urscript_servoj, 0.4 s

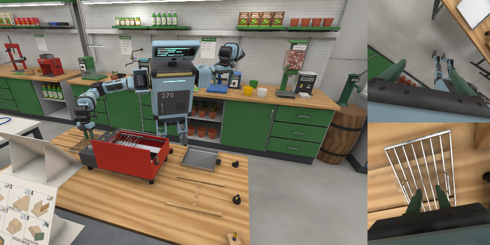R joints 133 109 -126 98 -100 82 23, 260 -640 917, -1 1 -100, 50 87 0, 34. L joints 8 122 39 122 -47 95 -133, 298 314 1258, 0 0 -100, 0 -100 0, 110. Torso joints 487. Base. Camera 1495 -263 1615, -86 21 -46, 24 97 0
servoj([2.3143, 1.8940, -2.2048, 1.7106, -1.7367, 1.4347, 0.3959]) # right
rq_move(175) # right
servoj([0.1391, 2.1358, 0.6782, 2.1294, -0.8182, 1.6566, -2.3148]) # left
rq_move(0) # left
set_torso([0.487])
set_base([0.000, 0.000, 0.0000])

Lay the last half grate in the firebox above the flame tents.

servoj([2.3054, 1.8884, -2.2277, 1.6969, -1.7357, 1.4012, 0.3918]) # right
set_base([0.000, 0.000, -0.0001])
